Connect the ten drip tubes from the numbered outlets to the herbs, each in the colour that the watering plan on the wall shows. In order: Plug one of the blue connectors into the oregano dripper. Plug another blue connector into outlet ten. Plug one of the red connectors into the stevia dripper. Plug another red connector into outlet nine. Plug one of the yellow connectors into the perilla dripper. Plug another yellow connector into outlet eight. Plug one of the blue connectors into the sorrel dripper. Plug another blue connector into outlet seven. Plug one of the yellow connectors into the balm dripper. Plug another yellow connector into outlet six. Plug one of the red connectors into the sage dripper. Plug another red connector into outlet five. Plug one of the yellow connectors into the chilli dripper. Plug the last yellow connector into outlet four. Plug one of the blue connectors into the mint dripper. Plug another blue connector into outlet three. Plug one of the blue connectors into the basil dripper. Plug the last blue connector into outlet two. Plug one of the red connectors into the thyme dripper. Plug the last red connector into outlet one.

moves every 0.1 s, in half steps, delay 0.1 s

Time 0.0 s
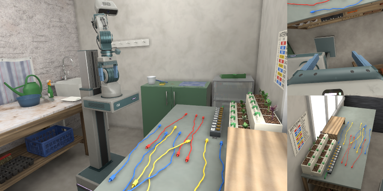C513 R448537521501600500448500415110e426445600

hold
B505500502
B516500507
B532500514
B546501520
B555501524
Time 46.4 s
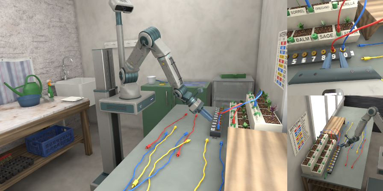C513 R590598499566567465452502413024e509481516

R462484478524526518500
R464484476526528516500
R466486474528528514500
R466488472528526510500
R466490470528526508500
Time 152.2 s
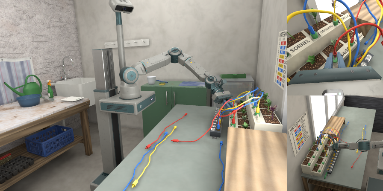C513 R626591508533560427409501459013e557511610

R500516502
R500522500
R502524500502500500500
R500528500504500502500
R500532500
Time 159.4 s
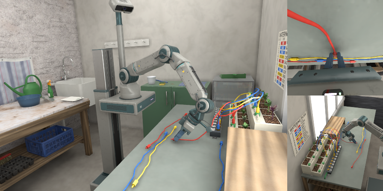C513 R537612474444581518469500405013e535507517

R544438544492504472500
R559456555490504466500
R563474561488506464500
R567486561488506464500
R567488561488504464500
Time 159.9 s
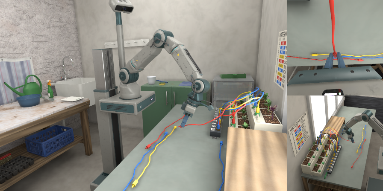C513 R549600486468594512466500406013e529486528

R567488563488504464500
R567488563486504464500
R567490563486504462500
R565490563486504462500
R565490561488504464500
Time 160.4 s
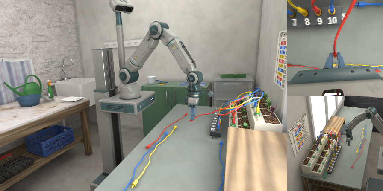C513 R567597502500600500462500407013e524473539

R565488563486504464500
R567490563486504464500
R567488563486502464500
R567490563486500464500
R565490563484500464500
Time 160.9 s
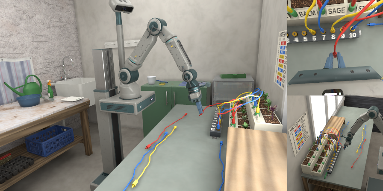C513 R584594518531594486459500409013e523466549

R565490563484500464500
R567490563486500464500
R569494559486500464500
R571500555484500464500e544526528
R578512543484500466500e558544517
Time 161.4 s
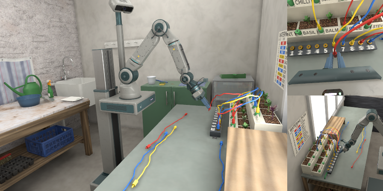C513 R602592534558577474459500409013e529467559

R580526527488500470500e566560511
R570536509492498480500
R550534494496498490500
R526520490
hold
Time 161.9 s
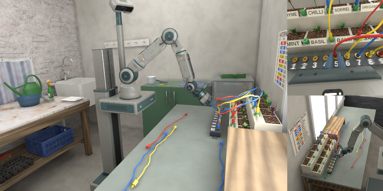C513 R619599538571563468459500409013e543480562

hold
hold
hold
hold
hold
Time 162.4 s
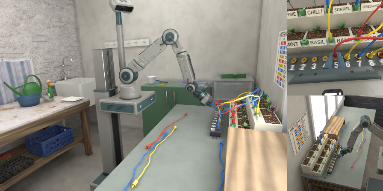C513 R619600538571563468459500409013e544481561

hold
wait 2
R500504498
R500508498
R500512498
R500516500
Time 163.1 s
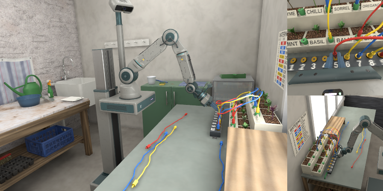C513 R619601538571563468459500409013e544482561

R500520500
R500524500
R500528500502500502500
R500532500502500504500
R500530500502500506500
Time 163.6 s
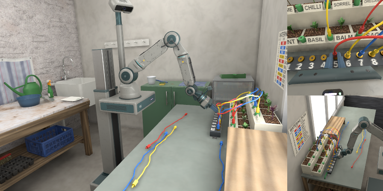C513 R619604537572562468459500409013e547485560

R500520500
R498512500502500504500
R498504500502500502500
R498500500500500502500
R498496500
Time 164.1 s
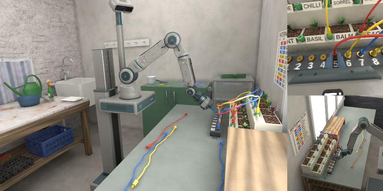C513 R619606537572562468459500409013e547486559

hold
hold
R498498500
R498500500500500498511
hold
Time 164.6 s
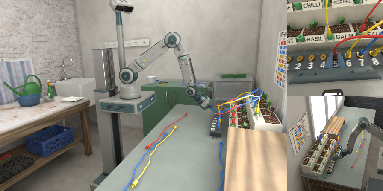C513 R619606537571563468459500409013e547486560

hold
hold
R496498502
R476480508500502502500
R454462514502502504500
R440458513508510510500
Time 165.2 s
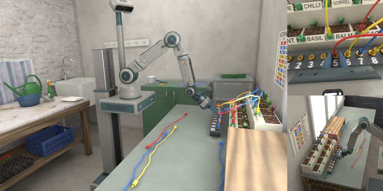C513 R617604538571563468459500409024e546484560

R436468503516518518500
R440480495520522522500
R444488487524522522500
R450494482526522520500
R452496478528522518500
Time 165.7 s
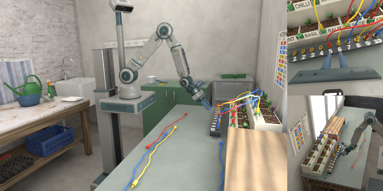C513 R602597539557576469446506416024e535471564

R452500476530522516500
R454502474532522514500
R456502474530522510500
R456502476530522508500
R454502476530524508500
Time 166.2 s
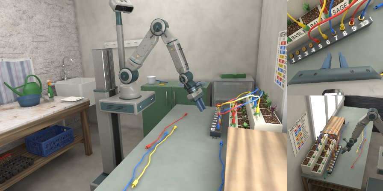C513 R590597533542589481429519432024e526466555

R456502476530524510500
R458502476528524510500
R458502476528526508500
R456502476526528508500
R456502476526528510500
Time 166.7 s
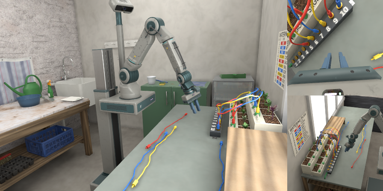C513 R578597527533594497415529456024e518465544

R458502478526526512500
R456504478526526512500
R456504476524526514500
R456502478524526514500
R458502478526526516500
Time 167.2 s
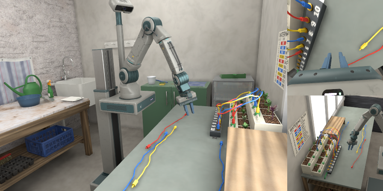C513 R566598521525596513405527485024e514466539

R456504476526526516500
R458504476528524514500
R456504478528522514500
R454504478528522512500
R456504478530522510500
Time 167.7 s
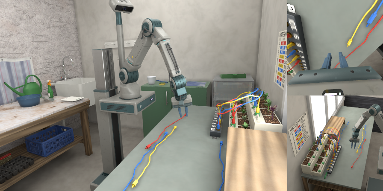C513 R555599515518593531402515512024e514469533

R454506478532524508500
R456510476532524506500
R456520480530522502500
R458530484528522500500
R472542492522516498500
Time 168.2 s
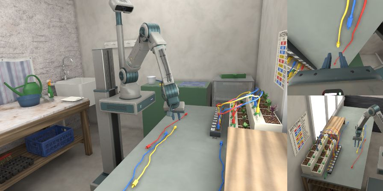C513 R543601510521583552406503534024e510477520

R488546500514510498500
R498532504
R500512502
R500502502
hold
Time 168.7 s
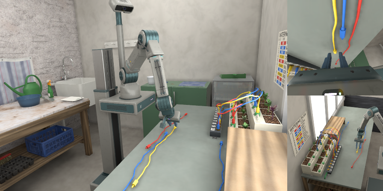C513 R539609509527576559409500542024e508486511

R500502504
R508504518
R516508532
R516518532
R510526524
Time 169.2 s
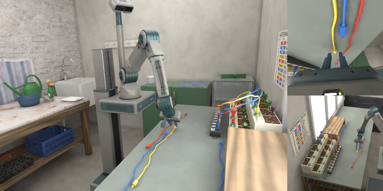C513 R541611512527576558409500542024e509486512

R504526512
R502520504
hold
hold
hold
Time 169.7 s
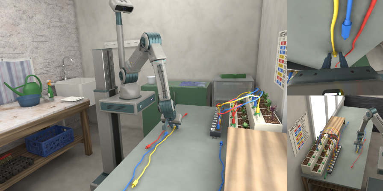C513 R542616515527576559409500542024e511489510

R500500500500498500476
hold
R500500500500500500500
hold
hold
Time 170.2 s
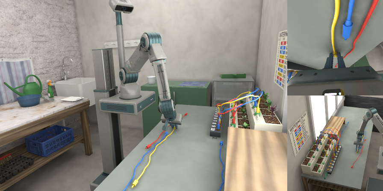C513 R542616515527576559409500541013e511489510

hold
R500468500
R502434504498498500500
R508412522494494502500
R516412544490492506500
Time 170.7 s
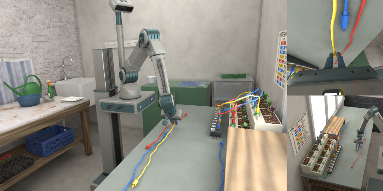C513 R543607516526577558409501541013e509484513

R529432566484488508500
R537456586482484506500
R541476598480482506500
R541486600478482506500
R543488600478480506500
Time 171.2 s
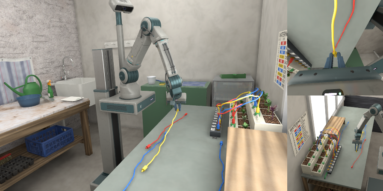C513 R552594536515587548404500529013e512467536

R543490600478482506500
R543490598478482504500
R541488600476482502500
R543488598476482502500
R543490600476482502500
